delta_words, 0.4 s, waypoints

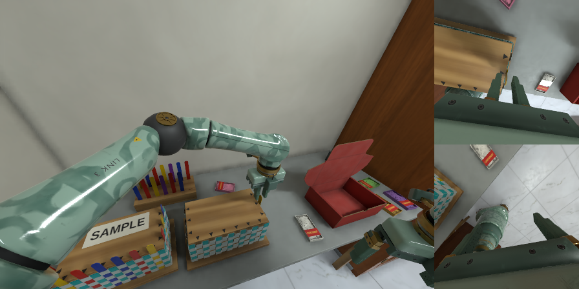R 357 373 110, 0 100 0, 95 0 -30, 110. L 157 441 338, 0 100 0, 97 0 25, 22. Base. Camera 1410, 0 55 84, 100 0 0

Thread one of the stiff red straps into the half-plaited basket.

R right 0 L left 30 up 43 away 20 cw 13 B500500500
